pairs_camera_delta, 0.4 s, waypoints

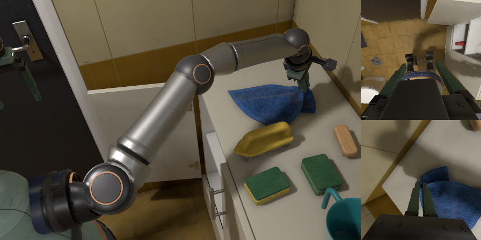R 366 -98 1104, 38 40 83, -50 85 -18, 7. L -393 -49 911, 11 66 74, 97 -23 6, 80. Camera 1686, -11 -66 -74

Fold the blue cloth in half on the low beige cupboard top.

R: position x=+1 y=+8 z=+9 grip=-1 | L: position x=+0 y=+0 z=+0
